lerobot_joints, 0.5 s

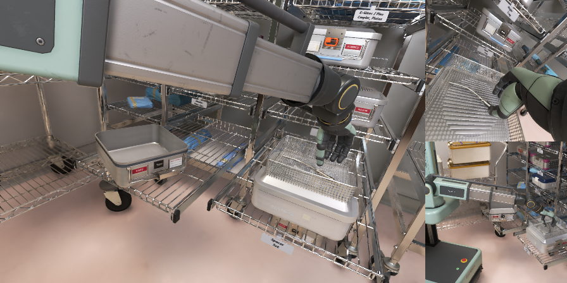R joints -16 80 123 129 8 -37 -11, 785 248 166, 11 5 -99, 91 39 12, 30, tips 15 25 124, 21 69 126, 4 69 125, -13 70 122. Torso joints 362. Camera 327 -160 414, 31 86 -41, 95 -29 10
{"j1.pos": -16.3, "j2.pos": 80.3, "j3.pos": 123.4, "j4.pos": 129.0, "j5.pos": 8.4, "j6.pos": -36.7, "j7.pos": -11.4, "grip.pos": 31, "thumb_x.pos": 14.8, "thumb_y.pos": 24.6, "thumb_z.pos": 124.4, "index_x.pos": 20.6, "index_y.pos": 69.2, "index_z.pos": 125.6, "middle_x.pos": 3.6, "middle_y.pos": 69.4, "middle_z.pos": 125.5, "ring_x.pos": -13.0, "ring_y.pos": 70.3, "ring_z.pos": 122.2, "t1.pos": 362.4}

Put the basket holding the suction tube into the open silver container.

{"j1.pos": -9.5, "j2.pos": 80.7, "j3.pos": 95.2, "j4.pos": 100.7, "j5.pos": 40.2, "j6.pos": -45.1, "j7.pos": -56.1, "grip.pos": 31, "thumb_x.pos": 14.8, "thumb_y.pos": 24.7, "thumb_z.pos": 124.3, "index_x.pos": 20.6, "index_y.pos": 69.3, "index_z.pos": 125.6, "middle_x.pos": 3.7, "middle_y.pos": 69.4, "middle_z.pos": 125.4, "ring_x.pos": -13.0, "ring_y.pos": 70.3, "ring_z.pos": 122.1, "t1.pos": 362.4}
